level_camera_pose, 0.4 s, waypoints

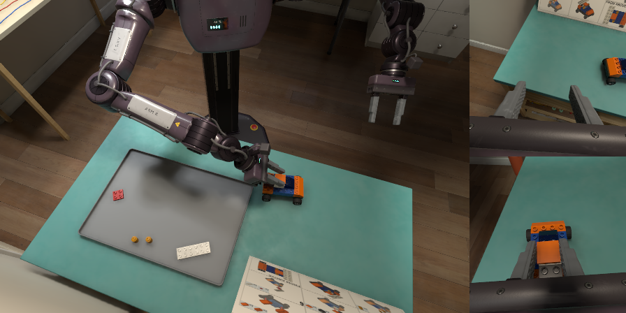R 137 716 356, 78 62 -10, -12 -1 -99, 31. L 437 606 487, -9 64 -76, -99 -1 12, 60. Base. Camera 807, 0 86 51, 100 0 0
R534679339578562490488499401031 L609651372491564424401499512060 B500500500

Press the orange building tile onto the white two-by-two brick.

R534682339576564491488500401019 L609652371491564424401499512060
